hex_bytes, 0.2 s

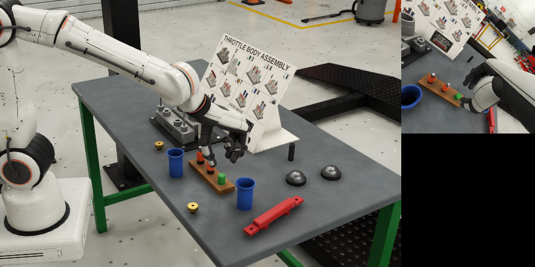R 56 661 1084, 3 100 1, 86 -3 51, 38, tips 21 37 177, 34 96 178, 9 96 178, -14 57 94, -31 55 85. Base. Camera 764, 0 48 88, 100 0 0

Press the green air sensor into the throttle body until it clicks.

8058008AB800800800B7E800800800800800800800800800800800800800800800800800800
